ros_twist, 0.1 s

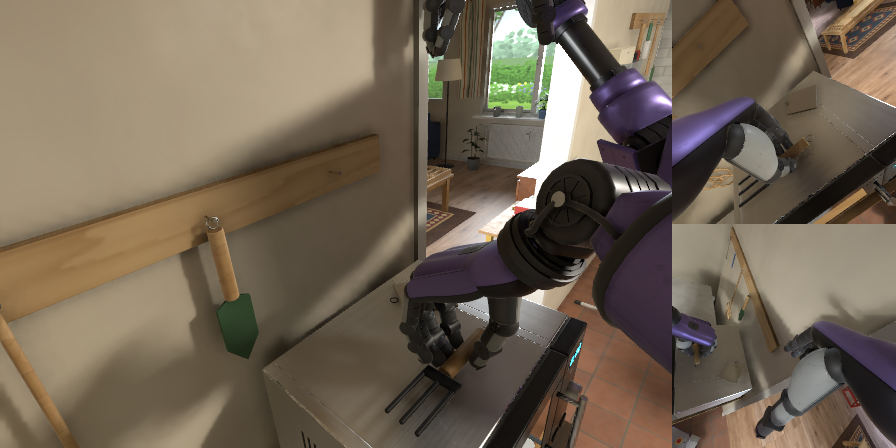R 509 -240 505, 0 0 -100, 100 0 0, 168, tips 26 -19 216, 37 182 218, 7 183 219, -22 184 213, -49 181 180. L 630 73 49, 0 -1 -100, -63 78 -1, 18, tips 26 -57 218, 36 -102 219, 7 -100 219, -22 -97 213, -49 -99 191. Camera 792 539 501, 5 -91 -42, -100 -2 -9

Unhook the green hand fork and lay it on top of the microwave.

right_twist: {linear: {x: 0.000, y: 0.000, z: 0.000}, angular: {x: 0.00, y: 0.00, z: 0.00}}
right_gripper: {position: 0.168}
right_thumb: {thumb_x: 0.000, thumb_y: 0.000, thumb_z: 0.000}
right_index: {index_x: 0.000, index_y: 0.000, index_z: 0.000}
right_middle: {middle_x: 0.000, middle_y: 0.000, middle_z: 0.000}
right_ring: {ring_x: 0.000, ring_y: 0.000, ring_z: 0.000}
right_little: {little_x: 0.000, little_y: 0.000, little_z: 0.000}
left_twist: {linear: {x: -0.004, y: 0.001, z: -0.043}, angular: {x: 0.00, y: 0.00, z: 0.00}}
left_gripper: {position: 0.003}
left_thumb: {thumb_x: 0.000, thumb_y: 0.000, thumb_z: 0.000}
left_index: {index_x: 0.000, index_y: 0.000, index_z: 0.000}
left_middle: {middle_x: 0.000, middle_y: 0.000, middle_z: 0.000}
left_ring: {ring_x: 0.000, ring_y: 0.000, ring_z: 0.000}
left_little: {little_x: 0.000, little_y: 0.000, little_z: 0.000}
